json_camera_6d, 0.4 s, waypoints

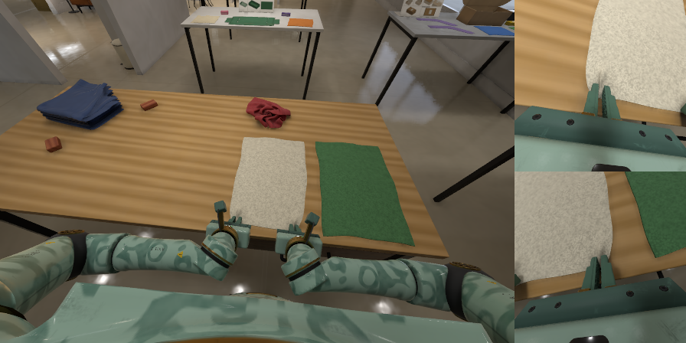R 113 177 574, 9 -10 99, 99 11 -8, 6. L -66 156 590, 10 -10 99, 99 11 -9, 9. Base. Camera 1422, 0 -60 -80
{"right": {"position": [0.113, 0.177, 0.574], "rotation": [0.106, -0.989, -0.106, 0.990, 0.115, -0.082], "gripper": 0.006}, "left": {"position": [-0.066, 0.156, 0.590], "rotation": [0.103, -0.989, -0.109, 0.990, 0.113, -0.089], "gripper": 0.009}, "base": [0.000, 0.000, 0.000]}

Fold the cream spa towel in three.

{"right": {"position": [0.110, 0.178, 0.576], "rotation": [0.104, -0.990, -0.099, 0.990, 0.112, -0.081], "gripper": 0.001}, "left": {"position": [-0.063, 0.159, 0.591], "rotation": [0.103, -0.990, -0.100, 0.989, 0.113, -0.093], "gripper": 0.008}, "base": [0.000, 0.000, 0.000]}
